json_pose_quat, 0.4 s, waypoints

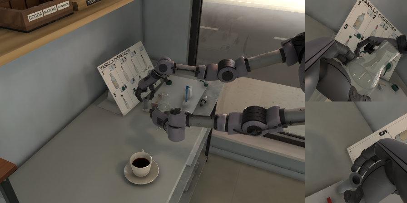R 744 -348 858, 0 0 -100, 97 23 0, 37, tips 15 21 124, 23 72 125, 5 73 125, -11 40 66, -27 38 60. L 648 -201 895, -27 -93 -26, -96 28 0, 62, tips 15 -8 125, 24 -84 126, 5 -86 125, -14 -86 122, -37 -90 109. Base. Camera 694 895 1694, 1 -82 -57, -100 -1 0
{"right": {"position": [0.744, -0.348, 0.858], "rotation": [0.002, 0.622, 0.783, -0.001], "gripper": 0.037, "thumb": [0.015, 0.021, 0.124], "index": [0.023, 0.072, 0.125], "middle": [0.005, 0.073, 0.125], "ring": [-0.011, 0.040, 0.066], "little": [-0.027, 0.038, 0.060]}, "left": {"position": [0.648, -0.201, 0.895], "rotation": [0.488, 0.474, -0.635, 0.365], "gripper": 0.062, "thumb": [0.015, -0.008, 0.125], "index": [0.024, -0.084, 0.126], "middle": [0.005, -0.086, 0.125], "ring": [-0.014, -0.086, 0.122], "little": [-0.037, -0.090, 0.109]}, "base": [0.000, 0.000, 0.000]}

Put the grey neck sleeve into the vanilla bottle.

{"right": {"gripper": 0.027, "thumb": [0.015, 0.026, 0.124], "index": [0.023, 0.068, 0.125], "middle": [0.005, 0.067, 0.125]}, "left": {"position": [0.647, -0.201, 0.895], "gripper": 0.044, "thumb": [0.016, -0.034, 0.122], "index": [0.023, -0.071, 0.125], "middle": [0.005, -0.078, 0.124], "ring": [-0.014, -0.082, 0.122], "little": [-0.035, -0.080, 0.109]}}
